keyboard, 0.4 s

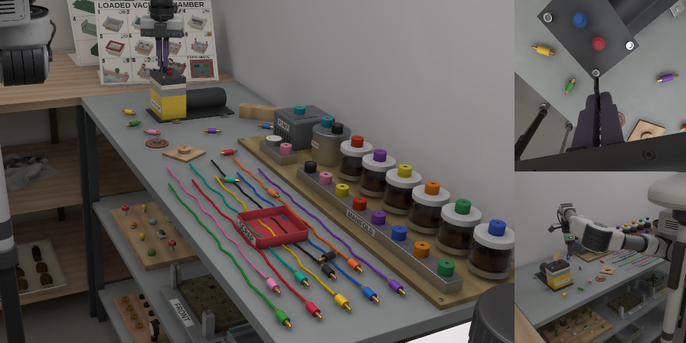R -238 499 1805, 0 100 1, 100 0 1, 4. Base. Camera 680, 2 41 91, 100 -5 0

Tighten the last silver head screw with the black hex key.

> f1 s1 q1 x3
